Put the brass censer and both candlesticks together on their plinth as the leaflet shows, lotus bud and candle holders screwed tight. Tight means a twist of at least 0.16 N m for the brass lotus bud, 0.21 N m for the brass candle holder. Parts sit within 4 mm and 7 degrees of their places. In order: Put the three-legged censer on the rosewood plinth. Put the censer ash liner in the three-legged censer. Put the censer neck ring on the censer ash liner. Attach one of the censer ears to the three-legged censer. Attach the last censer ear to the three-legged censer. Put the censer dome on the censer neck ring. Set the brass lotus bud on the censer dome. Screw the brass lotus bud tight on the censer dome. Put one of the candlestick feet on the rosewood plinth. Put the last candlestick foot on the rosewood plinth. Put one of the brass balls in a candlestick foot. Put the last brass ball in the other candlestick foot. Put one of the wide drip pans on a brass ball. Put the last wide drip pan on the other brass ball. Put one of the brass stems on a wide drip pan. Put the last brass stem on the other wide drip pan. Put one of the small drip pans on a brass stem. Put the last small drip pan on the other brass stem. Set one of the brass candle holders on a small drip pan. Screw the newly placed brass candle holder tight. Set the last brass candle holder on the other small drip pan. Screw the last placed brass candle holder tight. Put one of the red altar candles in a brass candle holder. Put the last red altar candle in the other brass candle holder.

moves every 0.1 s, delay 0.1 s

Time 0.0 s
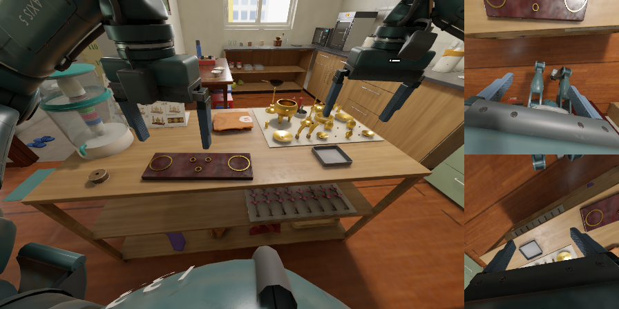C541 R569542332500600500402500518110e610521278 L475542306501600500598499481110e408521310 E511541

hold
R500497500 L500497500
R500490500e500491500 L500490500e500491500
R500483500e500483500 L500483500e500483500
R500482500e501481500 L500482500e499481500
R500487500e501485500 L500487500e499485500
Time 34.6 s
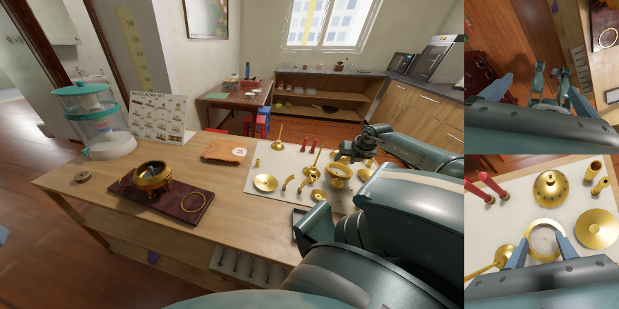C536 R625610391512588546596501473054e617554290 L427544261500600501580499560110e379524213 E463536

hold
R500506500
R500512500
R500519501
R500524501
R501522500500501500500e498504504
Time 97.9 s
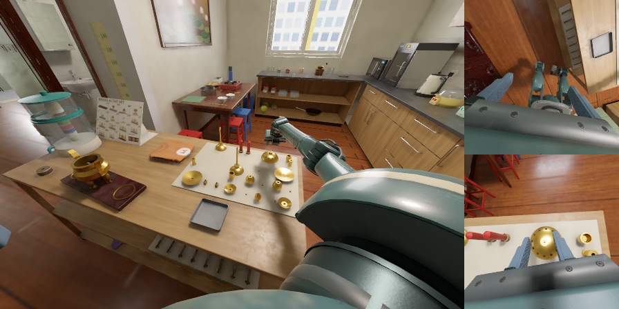C536 R556622443506582557599502487044e565568338 L427545261500600501580499560110e379524213 E463536

R500519500
R500523500
R500522500
R500519500
R500514500
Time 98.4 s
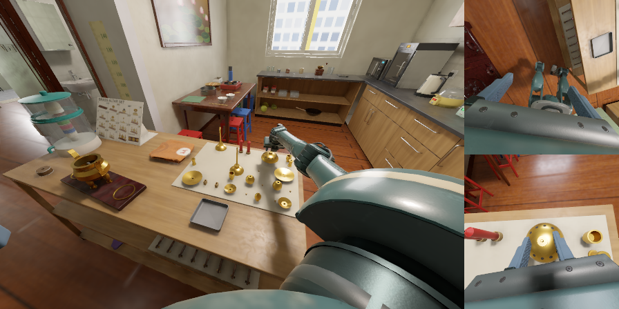C536 R556634443506582557599502487044e557571339 L427545261500600501580499560110e379524213 E463536

R500510500
R500505500
hold
R501500500500500500500
R501500500500500500469
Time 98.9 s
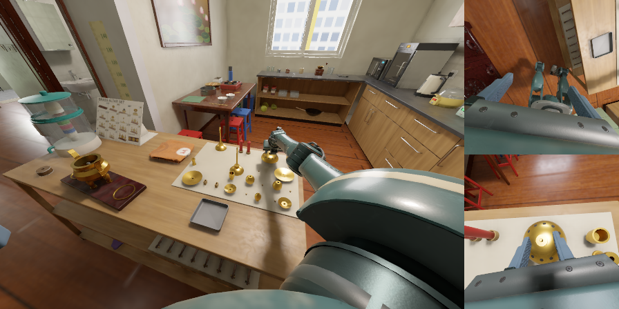C536 R556637443506582557599502487044e553570339 L427545261500600501580499560110e379524213 E463536

hold
hold
hold
hold
hold
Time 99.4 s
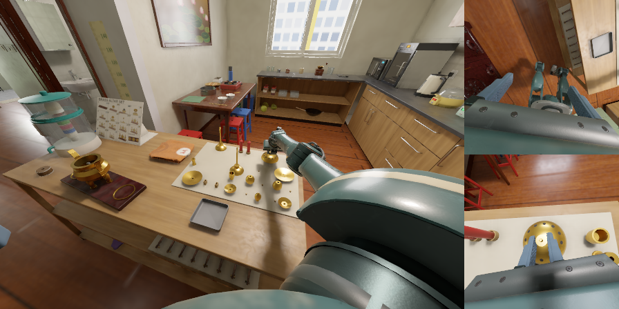C536 R556637443506582557599502487022e553570339 L427545261500600501580499560110e379524213 E463536

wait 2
R500494500
R498486499
R494475497501498501500
R489467493501497501500
R485458489500495500500
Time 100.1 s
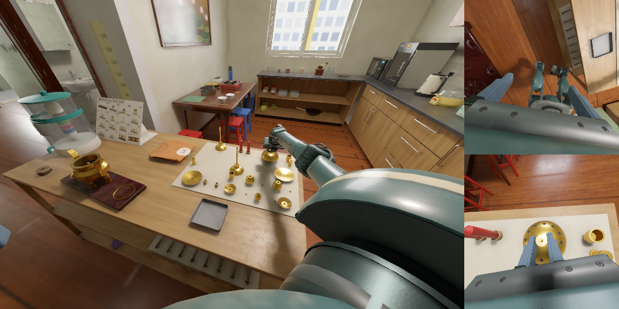C536 R555631442505582557599502488021e562571337 L427545261500600501580499560110e379523213 E463536

R481453485500494500500
R477456479500494500500
R474462472500494500500
R471473462500494501500
R469483454500493501500
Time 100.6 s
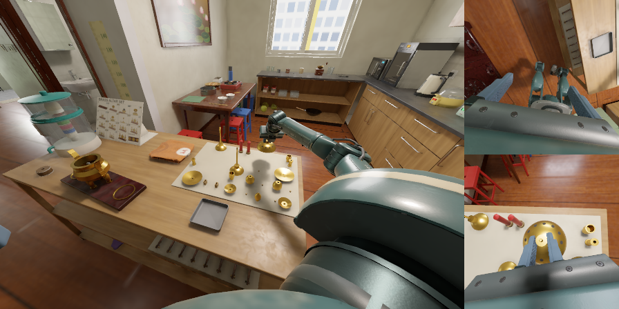C536 R545609431500582557600501498021e579566333 L427545261500600501580499560110e379524213 E463536

R468489450500493500500
R466491450500493500500
R462492453500492501500
R457491459499492501500
R451490469499493500500
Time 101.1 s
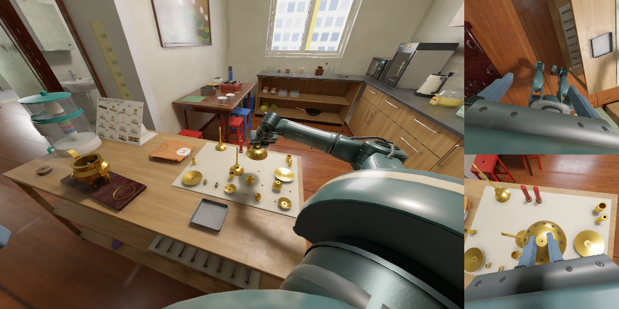C536 R527602405492582557599501511021e590560327 L427545261500600501580499560110e379524213 E463536

R445489480500494500500
R443492491501493501500
R448497498501494501500
R466507500500496500500
R486512500
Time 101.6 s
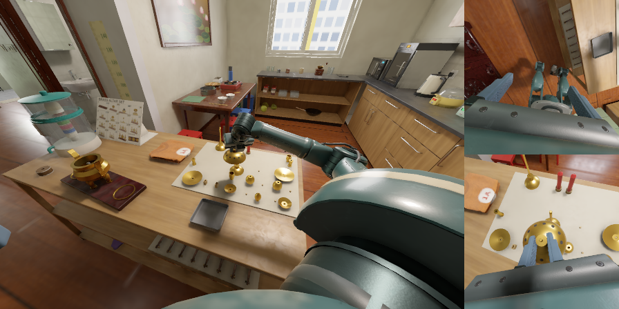C536 R499599395486582556597501523021e574570333 L427545261500600501580499560110e379523213 E463536

R497509500
hold
hold
hold
B504503500
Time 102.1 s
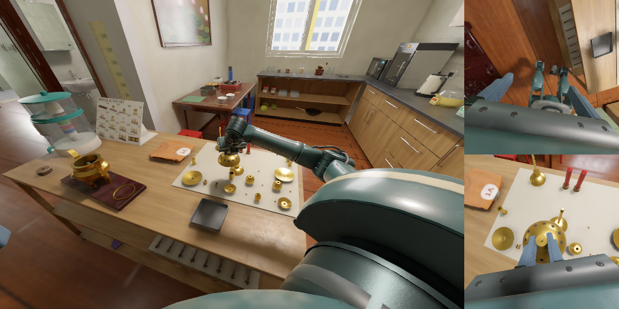C536 R495603395485582555597501525021e571572334 L427545261500600501580499560110e379523213 E463536

B510507500
B518513500
B525518500
B532522500
B538525500
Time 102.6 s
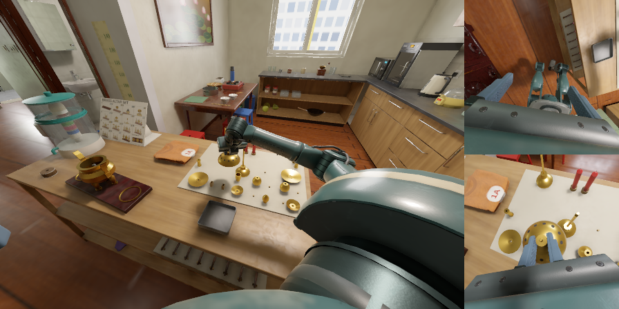C536 R495602395485582555597501525021e573572333 L427545261500600501580499560110e381524212 E463536

B543529500
B546532500
B549534500
B551535499
B552535499
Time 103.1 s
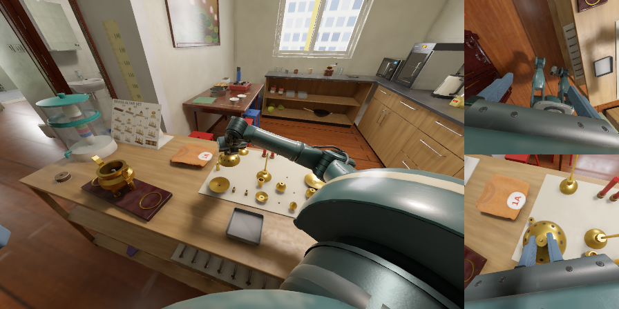C536 R495602395485582555597501525021e574572333 L427545261500600501580499560110e382523212 E463536

B551535500
B549535500
B547533500
B544530500
B540527500
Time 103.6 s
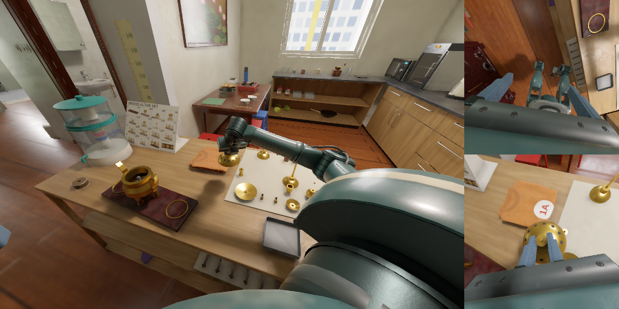C536 R495602395485582555597501525021e574572333 L427545261500600501580499560110e382524212 E463536

B536525500
B529520500
B522515500
B515511500
B508506500
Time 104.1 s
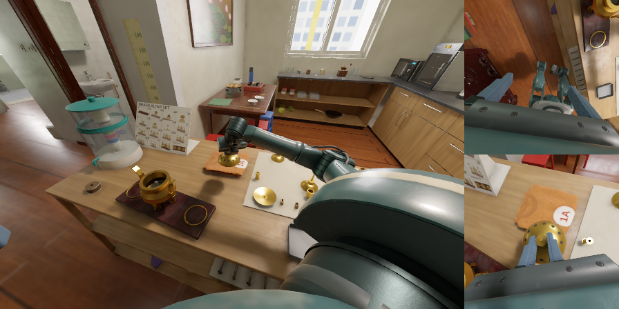C536 R495603395485582555597501525021e572572333 L427545261500600501580499560110e380523212 E463536

hold
hold
hold
hold
hold
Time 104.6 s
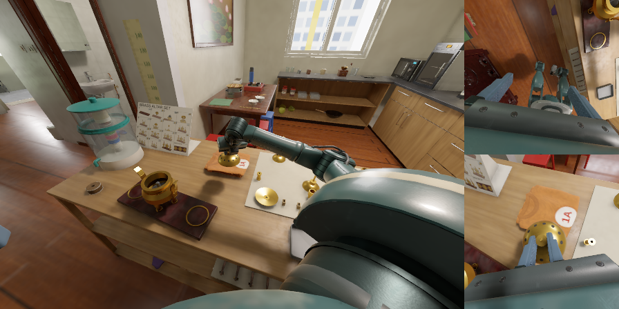C536 R495603395485582555597501525021e571572334 L427545261500600501580499560110e379524213 E463536

R500501500 L500502500
R500507500e500508500 L500508500e500508500
R500515499e500516500 L500516499e500517500
R500522499e501521500 L500523500e500522500
R500524500e501522499 L500526500e499523499
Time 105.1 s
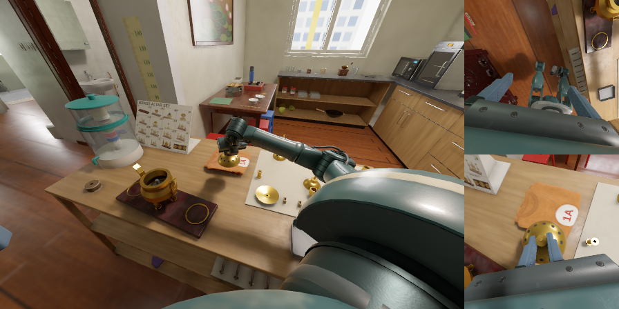C536 R495603395485582555597501525021e571571334 L427546261500600501580499560110e379523213 E463536

R500522500e500521499 L500523499e499522499
R500517500e500518500 L500518500e500518500
R500517499e500518500 L500517500e500518500
R500516499e500518500 L500517500e500518500
R500511500e500516501 L500512500e501515501
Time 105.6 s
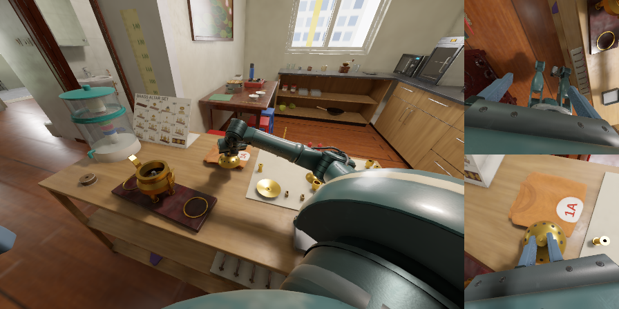C536 R495605395485582555597501525021e571572333 L427547261500600501580499560110e378524213 E463536

R500503500e500509501 L500504500e501507501
hold
hold
L500501499
hold
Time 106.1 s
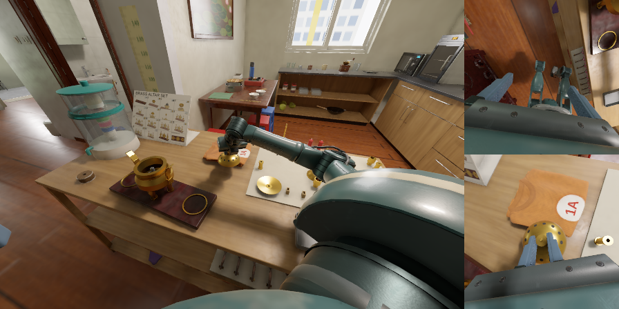C536 R495603395485582555597501525021e571572334 L427545261500600501580499560110e379524213 E463536

R498499499
R491495497500499500500
R481489495500497500500
R466482493500496500500
R455477490501494500500
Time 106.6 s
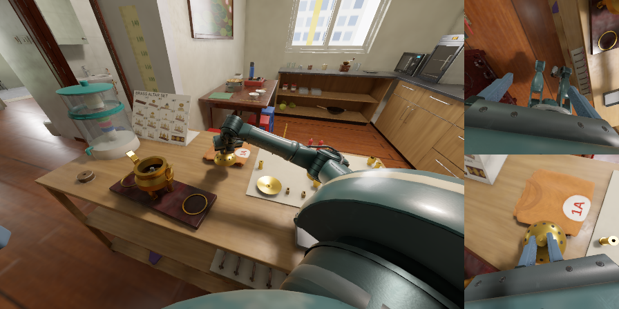C536 R489600394483582555596501528021e567573335 L427545261500600501580499560110e379524213 E463536

R449473487501493500500
R448472484500493501500
R449471480500493501500
R452471475501493500500
R457471470501493500500
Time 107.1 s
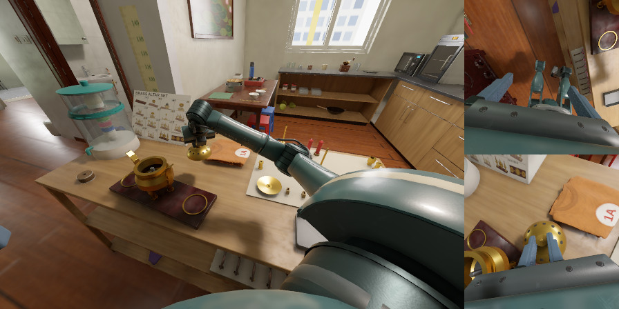C536 R459583383476582552591501541021e540569340 L427545261500600501580499560110e379524213 E463536

R460471465500492501500e468483503
R465471460500492501500e473479503
R470471455500493500500e477473503
R473472453500493500500e477473501
R475479455500493501500e478476499
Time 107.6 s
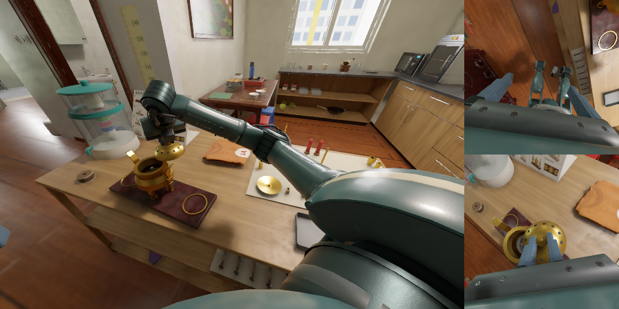C536 R440567360468582549584501554021e524557341 L427545261500600501580499560110e379523213 E463536

R479498462500495501500e482489497
R485513472500496500500e488503496
R492519485e496510497
R498517496
R501509500
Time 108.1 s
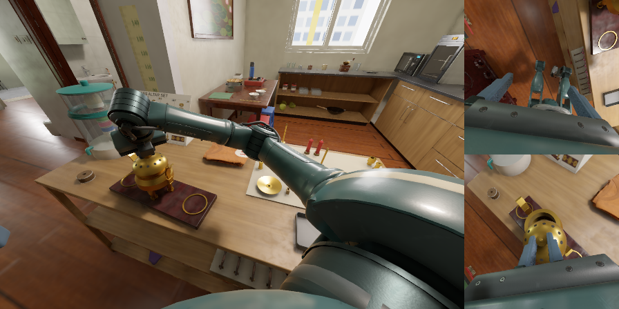C536 R433572347465581547581501559021e519556340 L427545261500600501580499560110e379524213 E463536

hold
hold
R496501507
R490502514
R485502519
